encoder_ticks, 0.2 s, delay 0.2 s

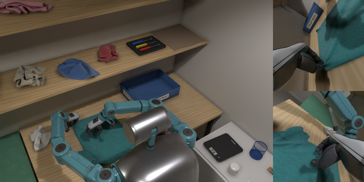R joints 97 7 -80 83 79 -62 7, 521 113 81, 0 -1 -100, 36 93 -1, 28, tips 15 25 124, 21 69 126, 4 69 126. L joints 93 26 -81 46 112 -53 -71, 723 182 28, 30 0 -96, -28 96 -9, 0, tips 14 -39 124, 21 -50 125, 6 -50 125. Torso joints 209. Base. Camera -444 472 1311, 63 -43 -65, -53 -84 4
3150,2125,1134,2993,2943,1342,2127,28,15,25,124,21,69,126,4,69,126,3111,2349,1123,2568,3325,1443,1242,0,14,-39,124,21,-50,125,6,-50,125,209,0,0,2048

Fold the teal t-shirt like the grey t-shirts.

3173,2019,1095,2947,2955,1375,2146,29,15,25,124,21,69,126,4,69,126,3113,2351,1123,2572,3325,1443,1245,0,19,-74,106,19,-28,113,5,-39,119,208,0,0,2048
